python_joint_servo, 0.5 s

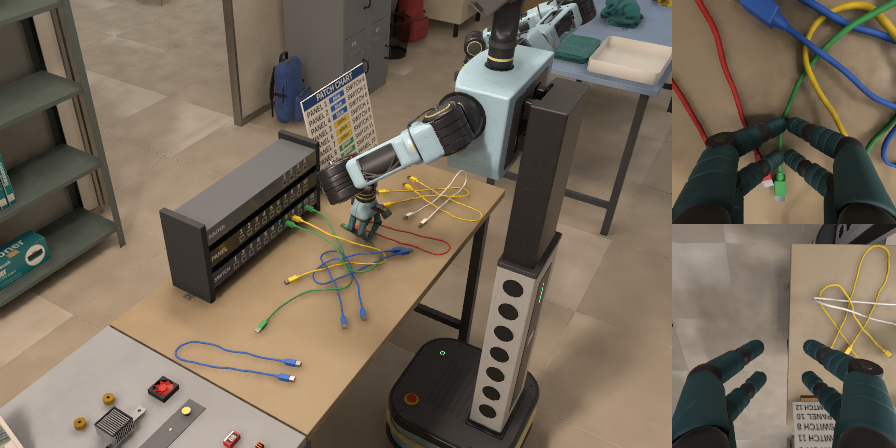R joints 42 118 -66 134 92 -62 -69, 272 -422 235, 0 0 -100, 0 100 0, 37, tips 19 -27 131, 19 27 131, -19 27 131, -19 -27 131. L joints 57 30 -103 97 55 -67 -21, 356 85 16, 0 1 -100, 17 98 1, 0, tips 18 10 128, 19 -5 126, -19 -7 126, -19 7 126. Torso joints 826. Base. Camera -419 1483 1219, 43 -69 -59, -85 -53 0
right.servo_j([0.737, 2.052, -1.146, 2.341, 1.599, -1.083, -1.213])
right.gripper.move(0.037)
right.move_thumb(0.019, -0.027, 0.131)
right.move_index(0.019, 0.027, 0.131)
right.move_middle(-0.019, 0.027, 0.131)
right.move_ring(-0.019, -0.027, 0.131)
left.servo_j([0.990, 0.519, -1.801, 1.699, 0.952, -1.174, -0.374])
left.gripper.move(0.000)
left.move_thumb(0.018, 0.010, 0.128)
left.move_index(0.019, -0.005, 0.126)
left.move_middle(-0.019, -0.007, 0.126)
left.move_ring(-0.019, 0.007, 0.126)
torso.move(0.826)
base.move(0.000, 0.000, 0.000)

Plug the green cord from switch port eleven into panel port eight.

right.servo_j([0.737, 2.047, -1.143, 2.337, 1.601, -1.087, -1.213])
right.gripper.move(0.038)
left.servo_j([1.014, 0.522, -1.779, 1.609, 1.021, -1.147, -0.389])
left.gripper.move(0.023)
left.move_thumb(0.018, 0.019, 0.131)
left.move_index(0.019, -0.020, 0.132)
left.move_middle(-0.019, -0.021, 0.132)
left.move_ring(-0.019, 0.020, 0.131)
